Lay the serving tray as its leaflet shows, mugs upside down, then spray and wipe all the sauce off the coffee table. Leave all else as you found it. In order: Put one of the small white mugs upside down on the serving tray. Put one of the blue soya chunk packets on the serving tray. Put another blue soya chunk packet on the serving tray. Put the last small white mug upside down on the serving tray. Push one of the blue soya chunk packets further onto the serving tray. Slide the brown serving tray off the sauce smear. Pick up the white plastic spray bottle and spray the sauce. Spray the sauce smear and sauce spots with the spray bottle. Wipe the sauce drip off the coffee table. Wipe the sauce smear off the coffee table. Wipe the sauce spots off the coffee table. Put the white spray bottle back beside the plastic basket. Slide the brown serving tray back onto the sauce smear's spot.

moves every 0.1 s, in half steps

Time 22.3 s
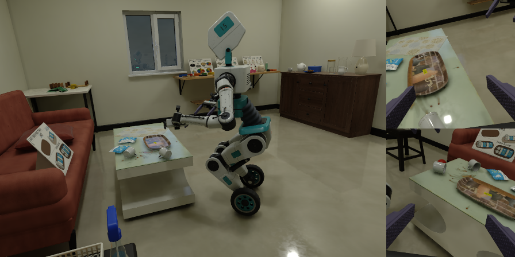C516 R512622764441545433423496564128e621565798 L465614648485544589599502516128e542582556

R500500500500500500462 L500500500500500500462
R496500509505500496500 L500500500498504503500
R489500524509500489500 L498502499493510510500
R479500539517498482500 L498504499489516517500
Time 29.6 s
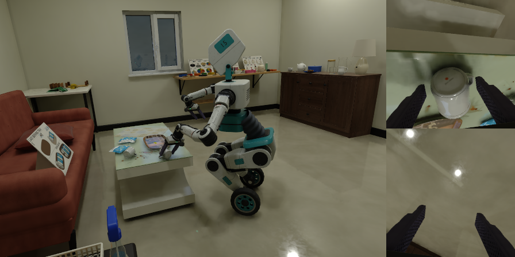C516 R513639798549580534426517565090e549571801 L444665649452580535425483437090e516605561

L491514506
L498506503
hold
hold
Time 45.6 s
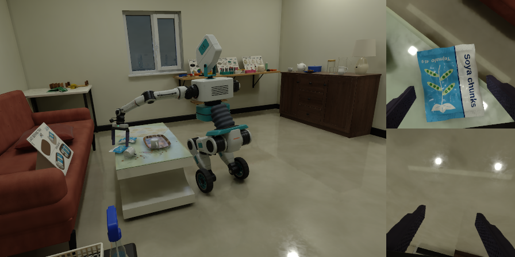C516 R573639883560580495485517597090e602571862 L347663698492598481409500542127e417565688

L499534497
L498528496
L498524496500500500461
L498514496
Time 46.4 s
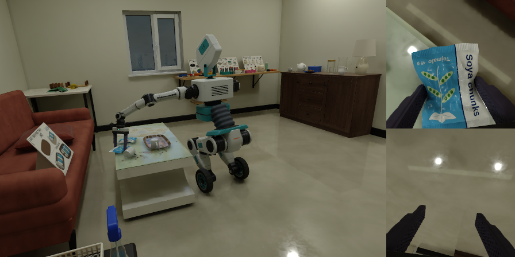C516 R573639883560580495485517597090e602571862 L346670697492598481409500542089e417571689

L500500500500500500497
L500500500
hold
L500496500
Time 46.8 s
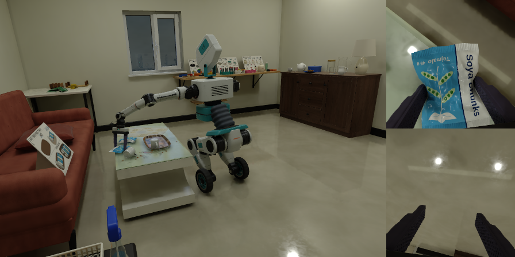C516 R573639883560580495485517597090e602571862 L346670697492598481409500542087e417571689

L500472500
L502444501500498500500
L511424505500488500500
L523418508500478500500
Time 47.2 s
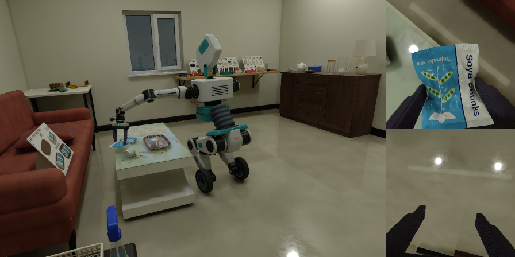C516 R573639883560580495485517597090e602571862 L348657697492598480407500536087e417563687

L533424512500470500500
L539434514500466500500
L542442516501462498500
L542444516501462498500
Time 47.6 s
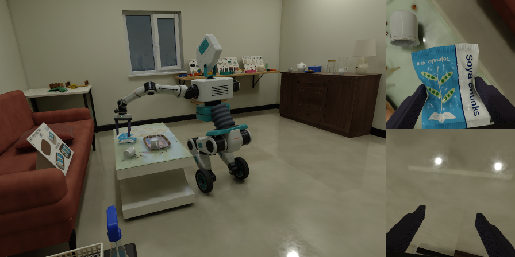C516 R573639883560580495485517597090e602571862 L356643700497598479401500510087e421549685

L542448516501462498500
L541450518501462498500e514456500
L541452518501462498500
L541456518501462498500
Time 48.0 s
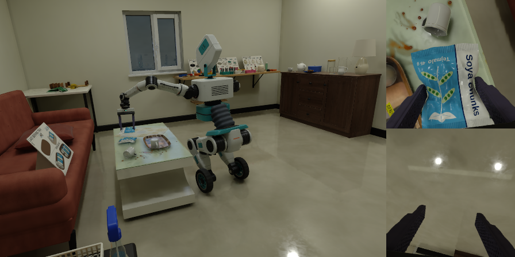C516 R573639883560580495485517597090e602571862 L366632704503598480402500482087e424539684

L539462517500462500500
L539466517500462500500
L541472518501462498500
L541478518501462498500
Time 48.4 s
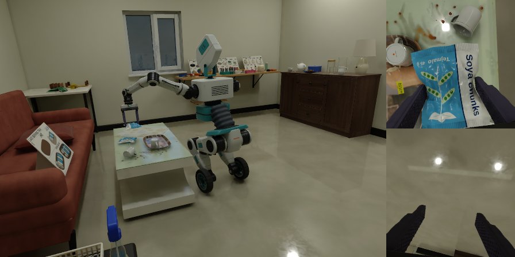C516 R573640883560580495485517597090e602571862 L374625708509598482411499454087e428533684

L541484518501462498500
L541486518501462498500
L538494518501462498500e512478503
L538500518500462500500
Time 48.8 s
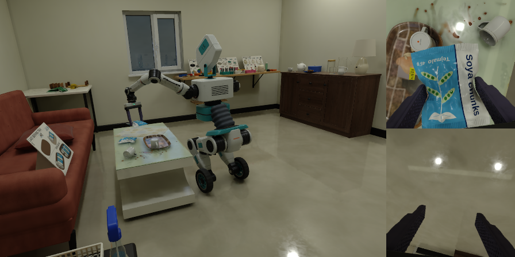C516 R573640883560580495485517597090e602571862 L383623712514598485428500430087e431528683

L540506519500462500500
L540510519501462498500
L538516518501462498500
L538522518500462500500
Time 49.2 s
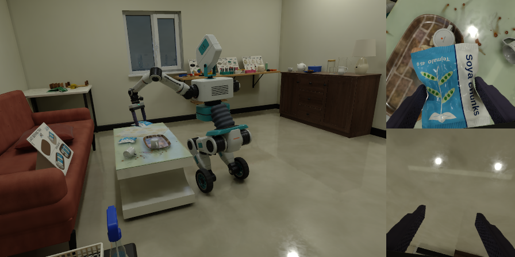C516 R573639883560580495485517597090e602571862 L392626716518598490451500413087e433525683

L540528519500462500500
L538534518501462498500
L538538518501462498500
L537542520502462501500e499494509
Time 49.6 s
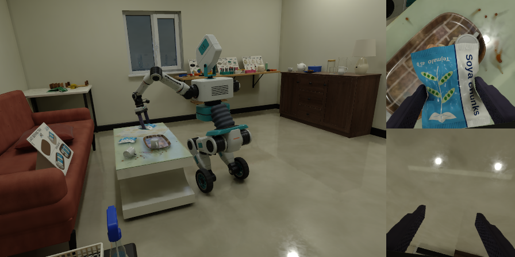C516 R573639883560580495485517597090e602571862 L400633720520598495479500402087e434524683

L538546518502462501500
L538548518500462500500
L537552520501462498500
L537556520501462498500
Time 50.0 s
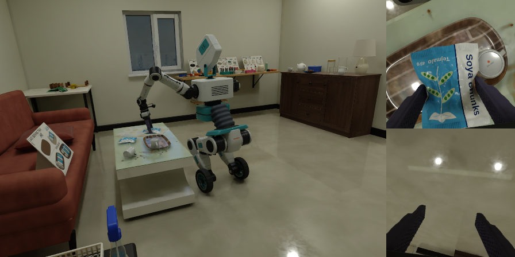C516 R573639883560580495485517597090e602571862 L409645724521598501508500400087e432524686

L537558520502462501500
L536556519502464501500
L531546515500472500500
L521532512500480500500
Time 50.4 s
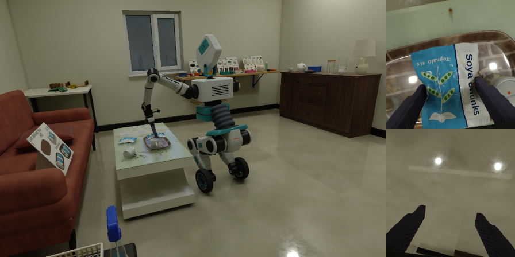C516 R573639883560580495485517597090e602571862 L416656727519598506531500405087e428527689

L510516507500488500500
hold
L500500500
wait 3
L501520498
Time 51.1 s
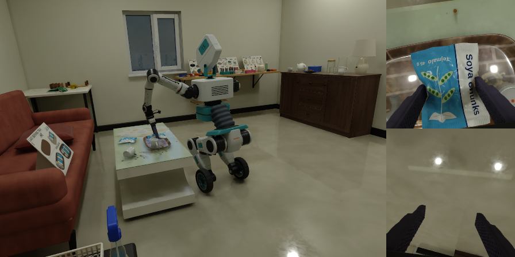C516 R573639883560580495485517597090e602571862 L417657728519598507535500406087e427528689

L501538498
L501540498500502500500
L498530499
L498524499
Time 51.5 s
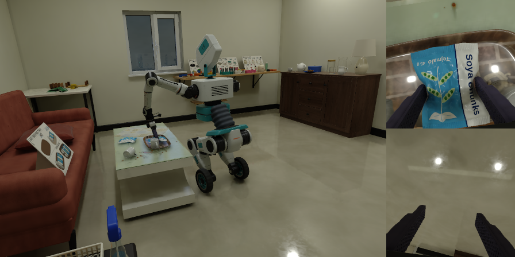C516 R573639883560580495485517597090e602571862 L417665727520598507534500406087e423534690

L500520500502500501515
L500514500
hold
hold
